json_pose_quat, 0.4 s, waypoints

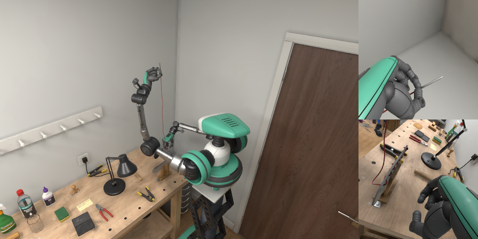R 525 -86 175, -16 10 -98, 10 99 9, 6, tips 17 32 107, 18 63 108, 7 43 74, -10 40 66, -21 39 59. L 351 146 978, -33 -87 37, -94 26 -23, 0, tips 17 -39 106, 19 -51 108, 7 -45 63, -11 -43 56, -22 -41 51. Base. Camera -566 968 1406, 58 -62 -52, -72 -70 3
{"right": {"position": [0.525, -0.086, 0.175], "rotation": [0.083, -0.044, -0.994, -0.048], "gripper": 0.006, "thumb": [0.017, 0.032, 0.107], "index": [0.018, 0.063, 0.108], "middle": [0.007, 0.043, 0.074], "ring": [-0.010, 0.040, 0.066], "little": [-0.021, 0.039, 0.059]}, "left": {"position": [0.351, 0.146, 0.978], "rotation": [0.618, 0.261, -0.498, 0.550], "gripper": 0.000, "thumb": [0.017, -0.039, 0.106], "index": [0.019, -0.051, 0.108], "middle": [0.007, -0.045, 0.063], "ring": [-0.011, -0.043, 0.056], "little": [-0.022, -0.041, 0.051]}, "base": [0.000, 0.000, 0.000]}

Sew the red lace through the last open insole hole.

{"right": {"gripper": 0.007, "index": [0.018, 0.062, 0.108]}, "left": {"position": [0.373, 0.095, 0.840], "rotation": [0.631, 0.408, -0.482, 0.450], "thumb": [0.020, -0.056, 0.095], "index": [0.023, -0.036, 0.096], "middle": [0.007, -0.045, 0.064], "little": [-0.021, -0.041, 0.052]}}
